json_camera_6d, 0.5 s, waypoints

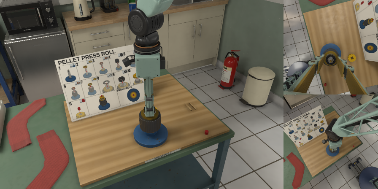R 30 45 884, 5 82 57, 0 -57 82, 56. Camera 719, -5 -82 -57
{"arm": {"position": [0.030, 0.045, 0.884], "rotation": [-0.999, 0.043, 0.026, -0.003, -0.573, 0.820], "gripper": 0.056}}

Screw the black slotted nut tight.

{"arm": {"position": [0.030, 0.044, 0.883], "rotation": [-0.665, 0.453, -0.593, -0.745, -0.350, 0.568], "gripper": 0.056}}
